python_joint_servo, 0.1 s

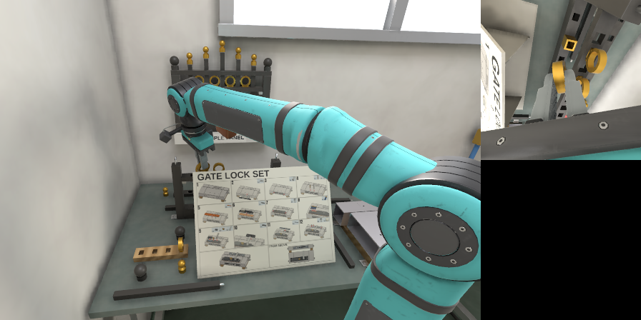R joints -16 -9 99 -14 83 97, 586 92 261, 17 -20 -96, 98 17 14, 12. Base. Camera -70 323 615, 78 -44 -44, -47 -88 3
arm.servo_j([-0.274, -0.151, 1.724, -0.243, 1.455, 1.699])
arm.gripper.move(0.012)
base.move(0.000, 0.000, 0.000)

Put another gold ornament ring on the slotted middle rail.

arm.servo_j([-0.090, -0.140, 1.690, -0.174, 1.503, 1.822])
arm.gripper.move(0.000)
